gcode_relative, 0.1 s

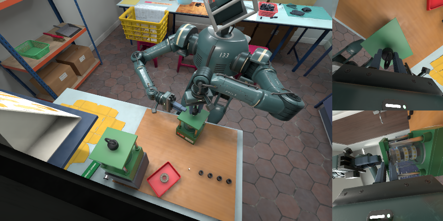R 416 34 194, -4 100 0, 0 0 -100, 9. L 412 90 234, 0 0 -100, 72 -69 0, 31. Base. Camera 823 243 816, -46 -37 -81, -61 79 -1

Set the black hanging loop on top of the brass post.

T1 G91 G1 X0.0 Y0.0 Z0.0 A0.0 B0.0 C0.0 S0.0
T2 G91 G1 X0.1 Y0.3 Z-2.1 A0.0 B0.0 C0.0 S19.8
